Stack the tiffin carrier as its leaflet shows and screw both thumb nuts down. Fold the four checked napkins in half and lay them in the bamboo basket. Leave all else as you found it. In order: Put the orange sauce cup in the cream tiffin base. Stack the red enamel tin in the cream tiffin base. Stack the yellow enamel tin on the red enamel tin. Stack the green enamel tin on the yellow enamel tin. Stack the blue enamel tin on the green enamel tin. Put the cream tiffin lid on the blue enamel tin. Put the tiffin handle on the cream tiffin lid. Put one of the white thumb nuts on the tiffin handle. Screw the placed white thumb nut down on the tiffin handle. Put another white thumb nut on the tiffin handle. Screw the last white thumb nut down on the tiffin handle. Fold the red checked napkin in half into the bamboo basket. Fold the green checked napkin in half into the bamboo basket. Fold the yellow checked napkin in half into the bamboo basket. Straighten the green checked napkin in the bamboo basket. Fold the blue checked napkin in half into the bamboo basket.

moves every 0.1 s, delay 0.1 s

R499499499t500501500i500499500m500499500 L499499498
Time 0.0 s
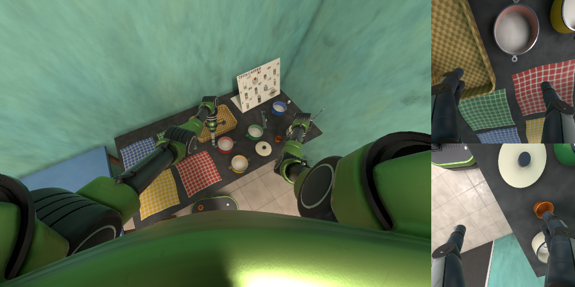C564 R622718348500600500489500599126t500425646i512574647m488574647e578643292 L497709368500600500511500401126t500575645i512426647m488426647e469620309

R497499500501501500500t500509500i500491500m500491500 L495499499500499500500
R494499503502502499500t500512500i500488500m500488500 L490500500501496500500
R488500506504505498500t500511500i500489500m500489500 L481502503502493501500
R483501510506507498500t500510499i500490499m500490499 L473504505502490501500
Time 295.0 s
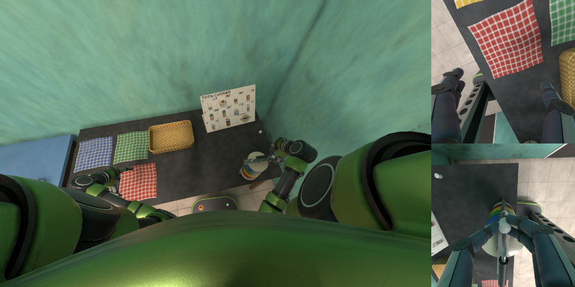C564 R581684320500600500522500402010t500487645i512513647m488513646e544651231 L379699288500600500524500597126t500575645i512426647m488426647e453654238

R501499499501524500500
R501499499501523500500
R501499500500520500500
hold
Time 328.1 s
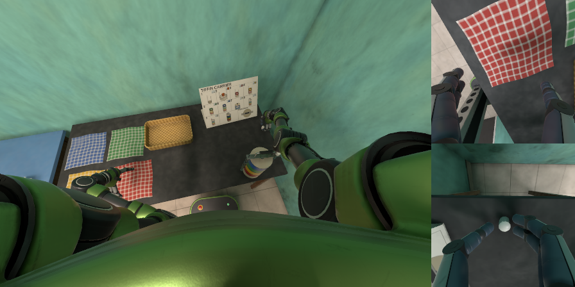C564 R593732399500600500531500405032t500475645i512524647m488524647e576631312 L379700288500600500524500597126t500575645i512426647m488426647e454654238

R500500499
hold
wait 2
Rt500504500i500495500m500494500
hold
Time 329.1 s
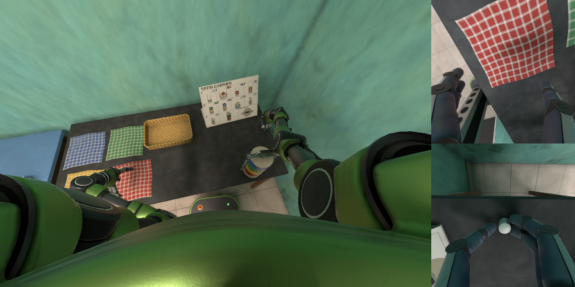C564 R593731399500600500532500405019t500481645i512518647m488516647e576631312 L379699288500600500524500597126t500575645i512426647m488426647e453654238

Rt500504500i500495500m500494499
Rt500504500i500495500m500494499
Rt500499500i500495500m500499500
Rt500502499i500499499m500498499
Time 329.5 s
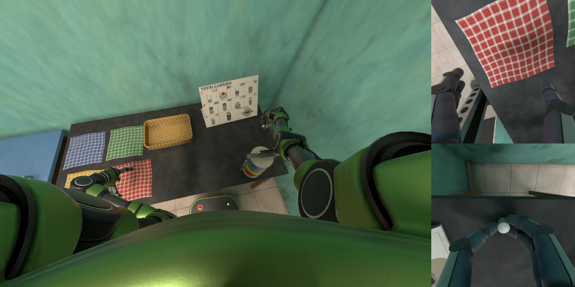C564 R593731399500600500532500405012t500484646i512513647m488512647e576631312 L379699288500600500524500597126t500575645i512426647m488426647e453654238

Rt500506498i500497498m500495498
Rt500509497i500496498m500494498
Ri500495498m500494498
hold
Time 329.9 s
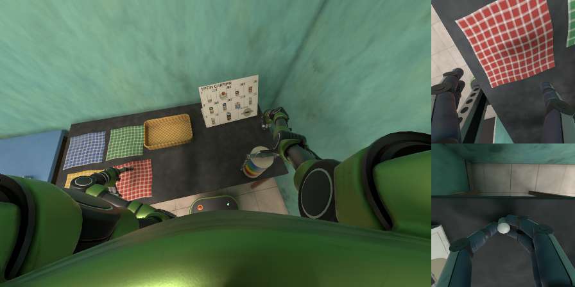C564 R593732399500600500532500405010t500485645i512512646m488511647e576631312 L379699288500600500524500597126t500575645i512426647m488426647e453654238

hold
R500496498e500497501 L500498499
R500490498e500491501 L500492499e499492500
R500482498e500482501 L500483499e499483500
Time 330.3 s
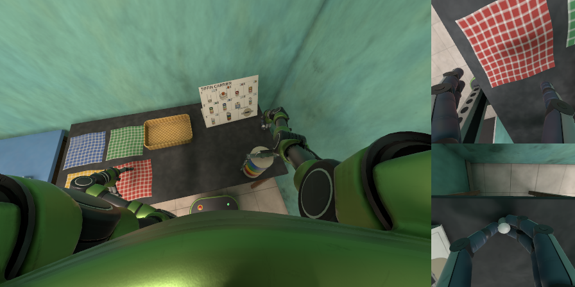C564 R593731399500600500532500405010t500485645i512512646m488511647e576631312 L379699288500600500524500597126t500575645i512426647m488426647e453654238

R500473499e500477499 L500474499e499477500
R499466499e498478495 L499467499e498473501
R499466499e498476496 L499467499e498473501
R499468498e499475498 L500469499e499473500
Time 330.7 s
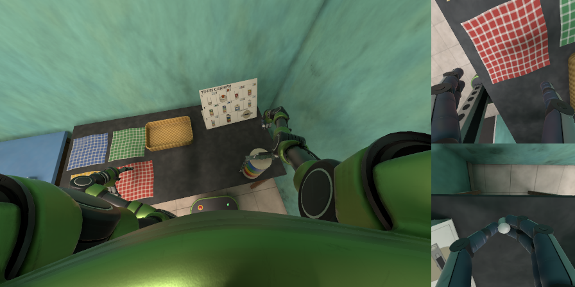C564 R593730399500600500531500405010t500485645i512512646m488511647e575632310 L379698288500600500524500597126t500575645i512426647m488426647e453654238

R500471498e500472501 L500472499e499473500
R500474498e501469503 L500475499e500473500
R500479499e503465509 L500480499e500473500
hold
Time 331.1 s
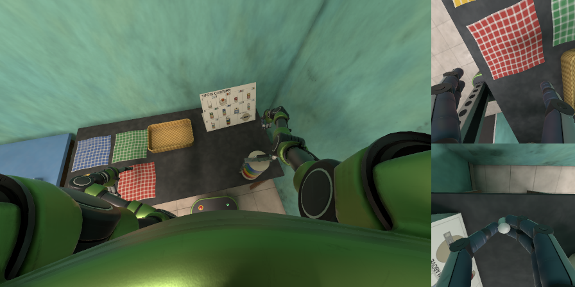C564 R593730399500600500532500405010t500485645i512512646m488511647e575632311 L379698288500600500524500597126t500575645i512426647m488426647e453654238

hold
hold
hold
R500497499
R501493497
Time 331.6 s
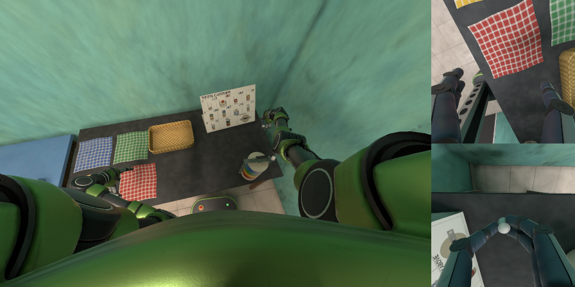C564 R593731399500600500532500405010t500485645i512512646m488511647e576631312 L379699288500600500524500597126t500575645i512426647m488426647e453654238

R502486494500501500500
R503478491
R505470488500502500500
R507460485500503500500
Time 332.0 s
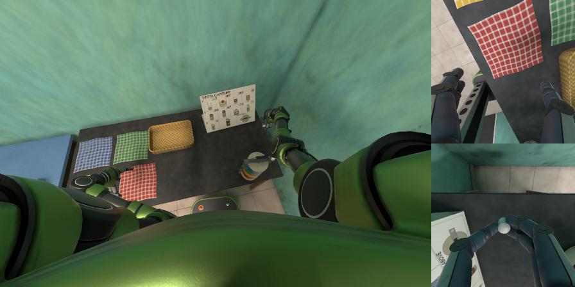C564 R594727398500600500531500405010t500485645i512512646m488511647e574637304 L379699288500600500524500597126t500575645i512426647m488426647e453654238

R508453481500504500500i500494498m500492497
R510450478500504500500t500508497i500493498
R511450475500504500500t500509496i500492497m500491496
R513452473500505500500
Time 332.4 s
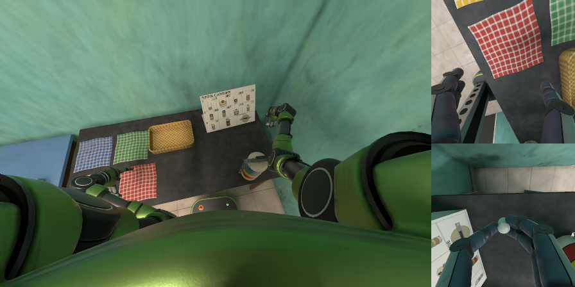C564 R597712392500600501527500404009t500485645i512512646m488511647e572644293 L379699288500600500524500597126t500575645i512426647m488426647e453654238

R514454470499506500500
R515457467499507500500t500509497
R517459464499507500500
R518461462499508500500
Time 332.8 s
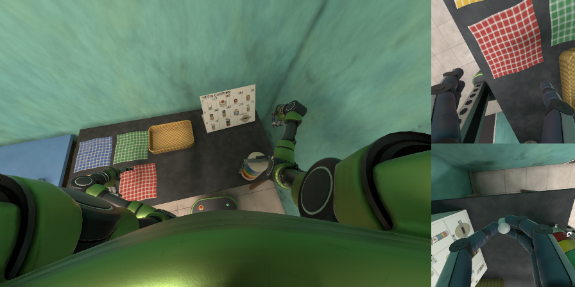C564 R602698383500600500520500402009t500485645i512512646m488510646e571648285 L379699288500600500524500597126t500575645i512426647m488426647e453654238

R519462461499508500500
R519462461500508500500
R519463460500508500500
R519462460499508500500
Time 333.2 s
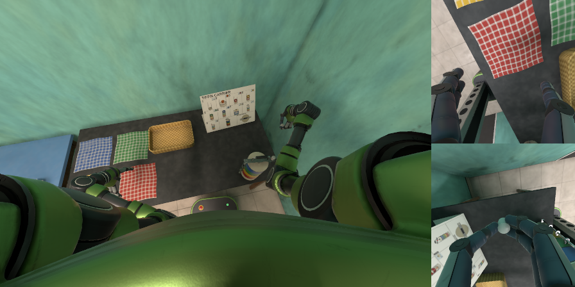C564 R608685371500600501511501401009t500485645i512512646m488510646e570650278 L379699288500600500524500597126t500575645i512426647m488426647e453654238

R519463461499508500500
R517467464499507500500
R515471469499506500500
R511477475499504500500
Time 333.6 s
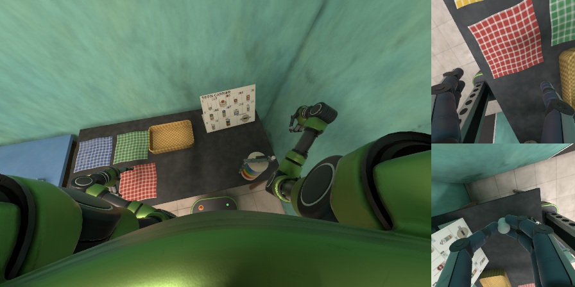C564 R614674358500600500503500400009t500485645i512512646m488510646e570651274 L379699288500600500524500597126t500575645i512426647m488426647e453654238

R508483482500503500500
R505489488t500506498i500495498m500494497
hold
Rm500494498
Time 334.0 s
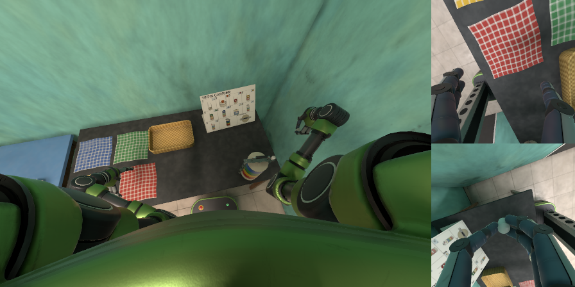C564 R616669353500600500499500400009t500485645i512512646m488510646e571651273 L379699288500600500524500597126t500575645i512426647m488426647e453654238

hold
hold
B500502500
B500509501
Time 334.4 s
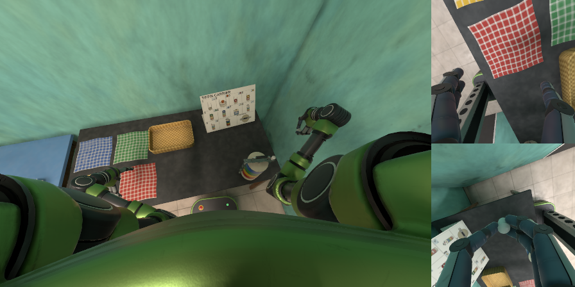C564 R617668353500600500499500400010t500485645i512512646m488511647e571651273 L379699288500600500524500597126t500575645i512426647m488426647e453654238

B500518503
B501528504
B501536506
B501544507
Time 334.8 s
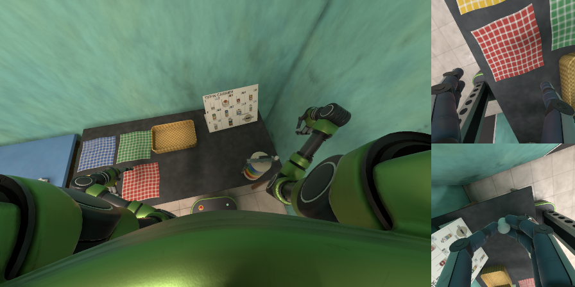C564 R615669353500600500499500400010t500485645i512512646m488511647e566651272 L377699288500600500524500597126t500575645i512426647m488426647e448654238

B501551508
B501557508
B501560509
B501563509
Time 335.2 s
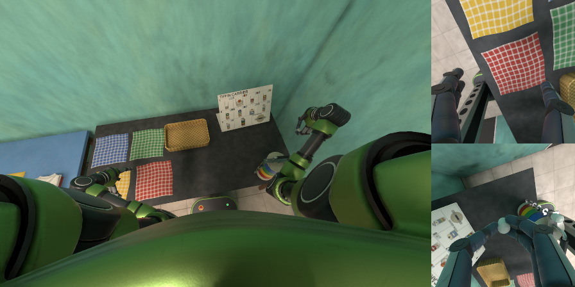C564 R616668352500600500499500400009t500485645i512512646m488511646e567651272 L378699288500600500524500597126t500575645i512426647m488426647e449654238

B501564510
B501565510
R499499499 B501563509
B501560509
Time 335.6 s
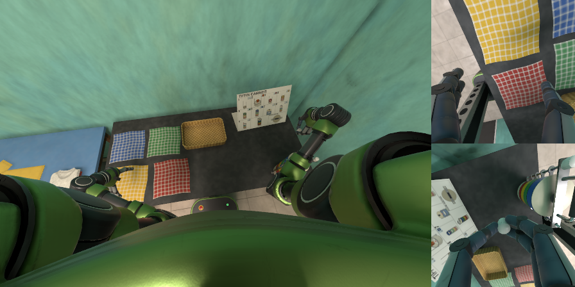C564 R617668353500600500499500400009t500485645i512512646m488510646e567651272 L379699288500600500524500597126t500575645i512426647m488426647e450654238

B501556509
B501551508
B500544506
B500536505
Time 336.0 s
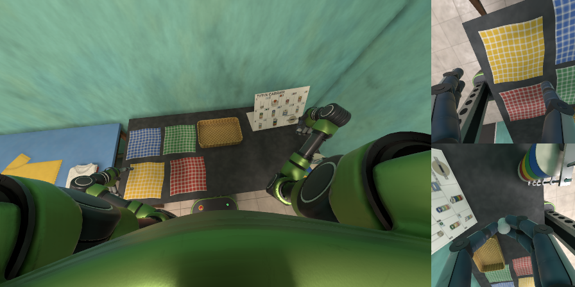C564 R617668353501600500499500400009t500485645i512512646m488510646e570651272 L379700288500600500524500597126t500575645i512426647m488426647e452654238

B501527504
B501518503
B500509501
hold
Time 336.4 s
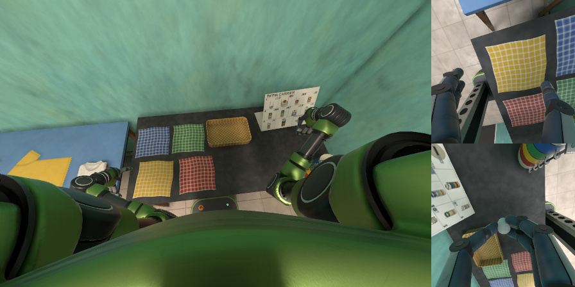C564 R618668353501600500499500400009t500485645i512512646m488510646e573651273 L380700288500600500524500597126t500575645i512426647m488426647e455654238

R503500499500500501500
hold
hold
R498499499
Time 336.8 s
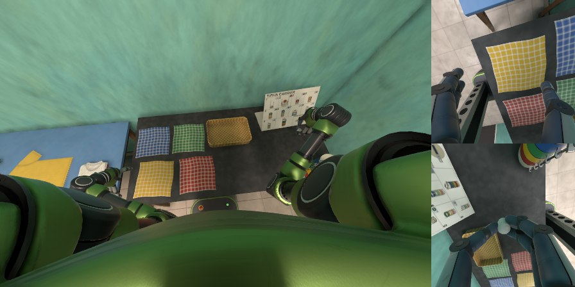C564 R616668353500600500499500400009t500485645i512512646m488510646e570651273 L378699288500600500524500597126t500575645i512426647m488426647e452654238

hold
hold
hold
hold
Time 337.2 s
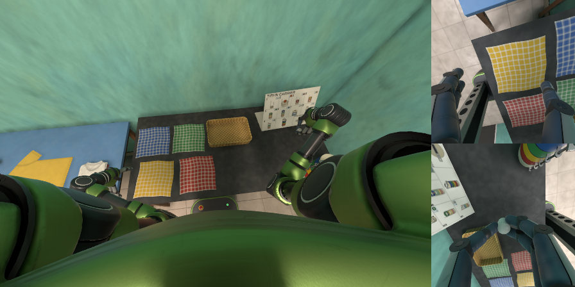C564 R617668353500600500499500400009t500485645i512512646m488510646e571651273 L379699288500600500524500597126t500575645i512426647m488426647e454654238

R504500494
R508500487500499500500
R513501479500498500500
R517502471
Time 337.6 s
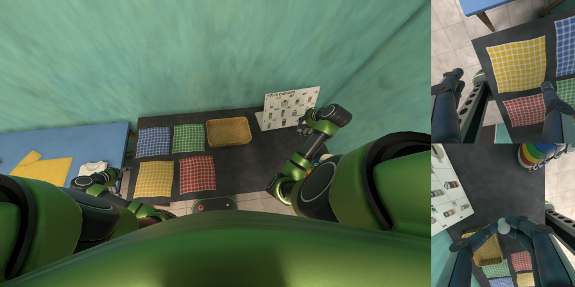C564 R618669351500600500500500400009t500485645i512512646m488510646e571651271 L379699288500600500524500597126t500575645i512426647m488426647e453654238

R523503463500497500500
R529503456500497500500
R532503451500496500500
R533504450500496500500
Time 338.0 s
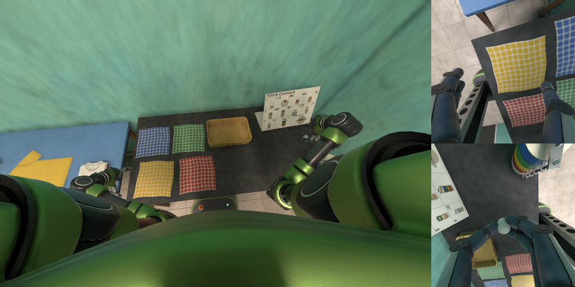C564 R626670339500600500503500400009t500485645i512512646m488510646e571652267 L379699288500600500524500597126t500575645i512426647m488426647e453654238

R533505450499496500500
R533506451499496500500
R530510457
R526513465500497499500
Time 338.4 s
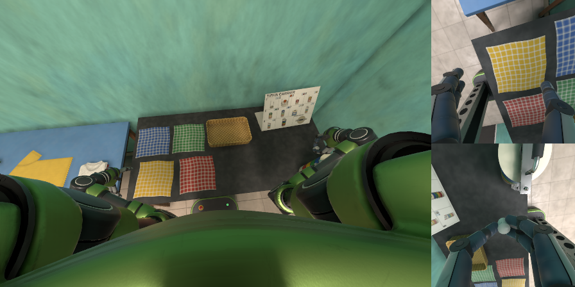C564 R637672323499600500507500400009t500485645i512512646m488510646e573652263 L379699288500600500524500597126t500575645i512426647m488426647e453654238

R520514474
R515512482
R509508489
hold
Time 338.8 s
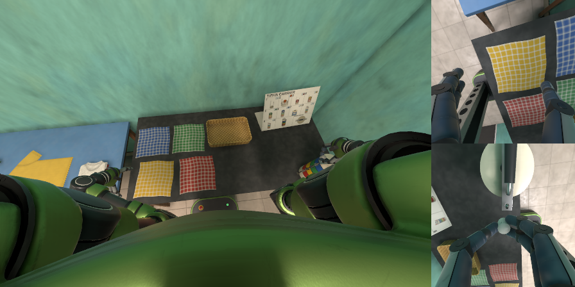C564 R643676315500600500510500400009t500485645i512512646m488510646e574652262 L379699288500600500524500597126t500575645i512426647m488426647e453654238

hold
hold
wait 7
R501500499
R502501499499500501500
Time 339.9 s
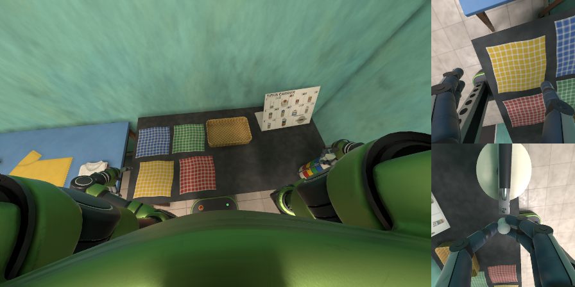C564 R644677314500600500510500400009t500485645i512512646m488510646e574652262 L379699288500600500524500597126t500575645i512426647m488426647e453654238

R504502499498500501500
R505502499
R505503499498500500500
R505503499498500500500
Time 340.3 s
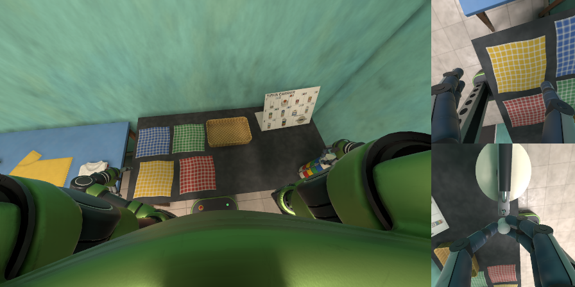C564 R646677315499600498510498400009t500485645i512512646m488510646e576652263 L379699288500600500524500597126t500575645i512426647m488426647e453654238

R505503499497500500500
R504503499
R504502499498500500500
R503502499
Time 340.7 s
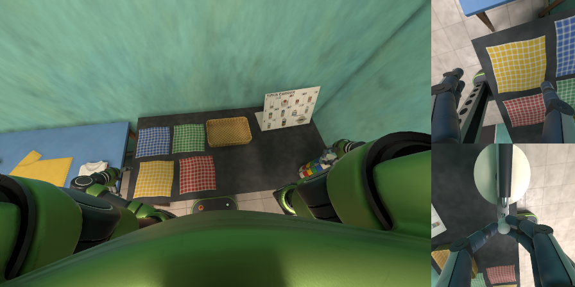C564 R647679315499600495510495401009t500485645i512512646m488510646e577652263 L379699288500600500524500597126t500575645i512426647m488426647e453654238

R502502499
R500503498
R500503498
R499503498
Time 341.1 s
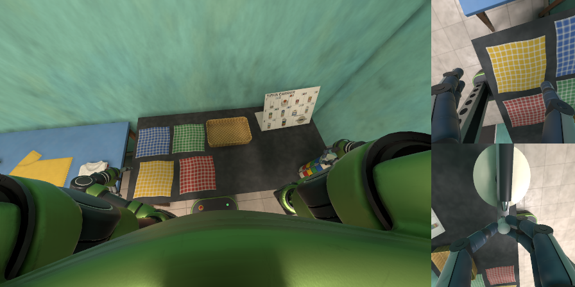C564 R648680314499600495510495401009t500485645i512512646m488510646e577652263 L379699288500600500524500597126t500575645i512426647m488426647e453654238

R499502499
R499502499
R500502499
R500503499
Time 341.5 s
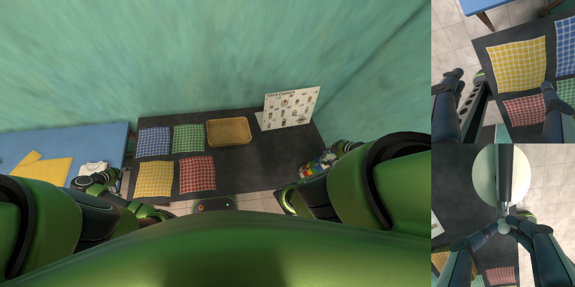C564 R648681314499600495510495401009t500485645i512512646m488510646e577652263 L379699288500600500524500597126t500575645i512426647m488426647e453654238

R500503499
R500503499
R499502499
R499502499
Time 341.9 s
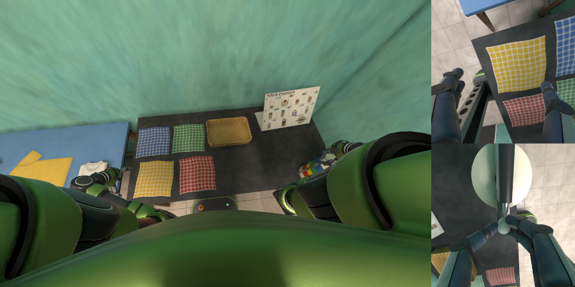C564 R648682314499600495510495401009t500485645i512512646m488510646e577652263 L379699288500600500524500597126t500575645i512426647m488426647e453654238

R499502499
R500503499
R500503499
R500503499
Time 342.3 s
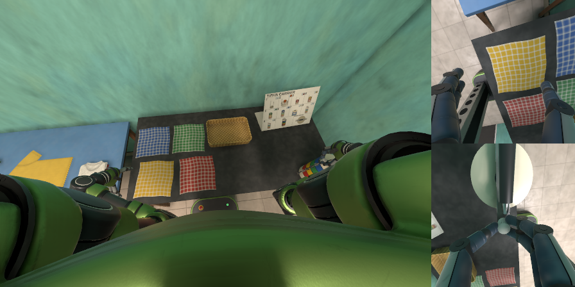C564 R648683315499600495510495401009t500485645i512512646m488510646e576652263 L379699288500600500524500597126t500575645i512426647m488426647e453654238

R500503499
hold
hold
hold
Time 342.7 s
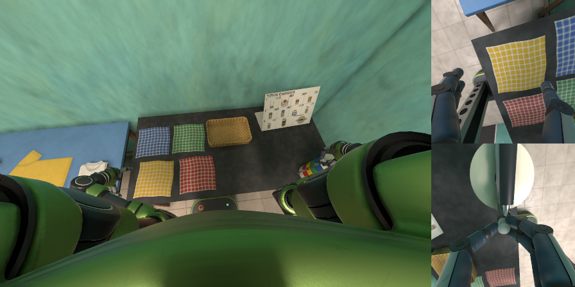C564 R648684315499600494510495401009t500485645i512512646m488510646e576652263 L379699288500600500524500597126t500575645i512426647m488426647e453654238

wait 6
R499500499
hold
hold
hold
R499501499
hold
hold
R500499499i500494497m500493497
Rt500507498i500493497
hold
hold
hold
hold
R499500499t500505499i500495499m500495498
Rt500505498
Ri500495498
Rt500506498
hold
hold
R500500499500503500500
R500500499500507500500
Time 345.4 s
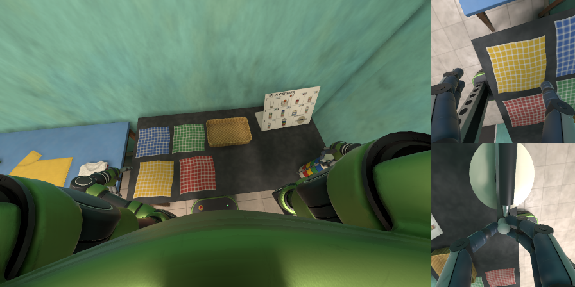C564 R648684315499600495509495401009t500485645i512512646m488510646e576652263 L379699288500600500524500597126t500575645i512426647m488426647e453654238

R500500499500513500500
R500500499500518500500
R500500499500522500500
R500500499500524500500t500507498i500494498m500494498
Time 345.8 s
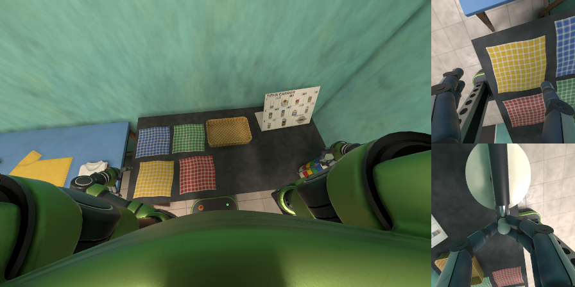C564 R648684315498600495495494400009t500485645i512512646m488510646e574652262 L379699288500600500524500597126t500575645i512426647m488426647e453654238

R500500499500524500500t500508497i500493498m500493497
R500500499500524500500t500509497m500492497
R500500499500524500500i500492497
R500500499500525499500
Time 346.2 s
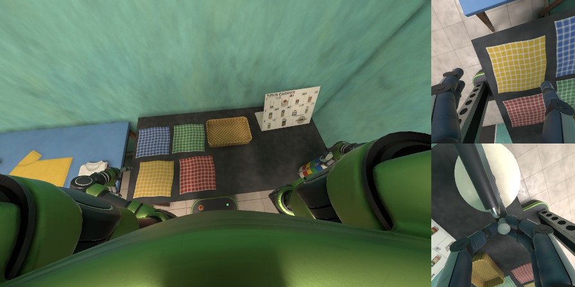C564 R648684315497600495468494406009t500485645i512512646m488510646e572653261 L379699288500600500524500597126t500575645i512426647m488426647e453654238

R501500499500525499500
R500500499500524499500
R500500499500521500500
R500500499500517500500t500507497i500494497m500493497
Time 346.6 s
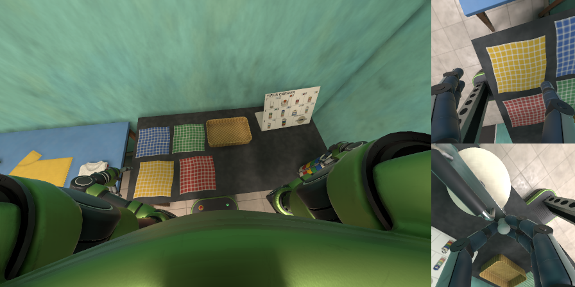C564 R648684315496600496443494418009t500485645i512512646m488510646e570653261 L379699288500600500524500597126t500575645i512426647m488426647e453654238

R501500499500511500500t500506498i500495498m500495498
hold
hold
Rt500507498i500494498m500494497
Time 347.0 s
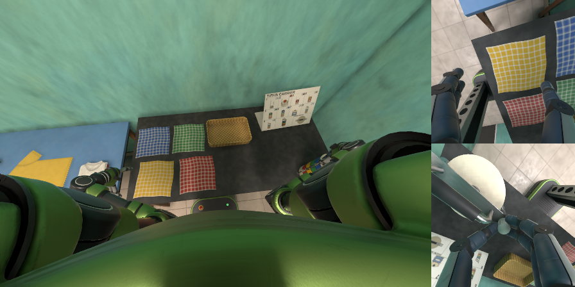C564 R649684315495600496433494426009t500485645i512512646m488510646e569653261 L379699288500600500524500597126t500575645i512426647m488426647e453654238

R500500499t500506498i500495498
Rm500494498
Rt500503499i500497499m500497499
Rt500501500i500499500m500499500
Rt500499500i500501500m500501500
Rt500497500i500502500m500502500
Rt500496500i500503500m500503500
Rt500497500i500503500m500503500
Rt500499500
